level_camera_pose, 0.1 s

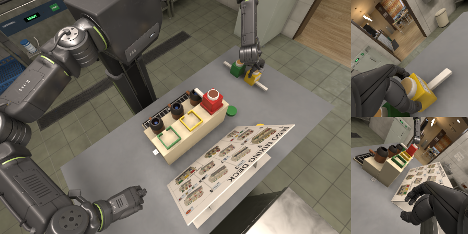R -182 549 22, 0 100 0, 84 0 55, 22, tips 13 22 104, 20 57 105, 6 56 105, -9 34 55, -18 33 50. L 342 690 610, 0 100 0, -79 0 -61, 51, tips 13 -7 104, 20 -71 105, 5 -71 105, -8 -34 54, -18 -33 49. Base. Camera 750, -9 88 47, 99 10 0
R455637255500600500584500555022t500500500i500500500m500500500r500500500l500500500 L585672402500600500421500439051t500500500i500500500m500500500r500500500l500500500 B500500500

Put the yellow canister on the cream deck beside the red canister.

Ri500501500l499500500 L585671402500600500420500439035t502470493i499516498m500516496r500500499l501500499
